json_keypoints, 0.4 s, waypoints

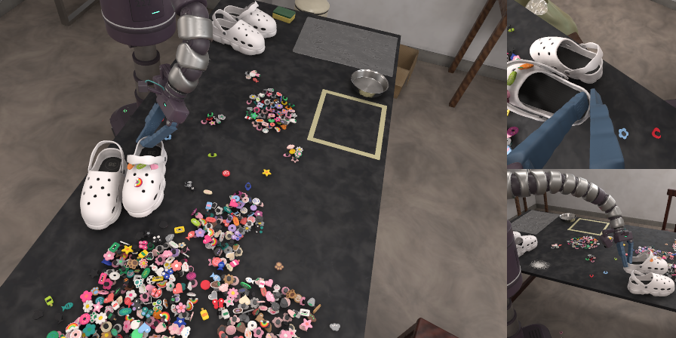R 701 -207 848, -1 -57 -82, -100 -5 5, 8. Camera 1534 -354 1733, -53 35 -77, 46 88 9
{"arm": {"points": [702.2, -138.6, 946.6, 714.6, -206.5, 847.4, 686.9, -207.8, 848.7]}}

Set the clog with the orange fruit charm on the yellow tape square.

{"arm": {"points": [695.5, 2.6, 970.2, 729.4, -58.1, 871.9, 711.0, -66.5, 872.8]}}
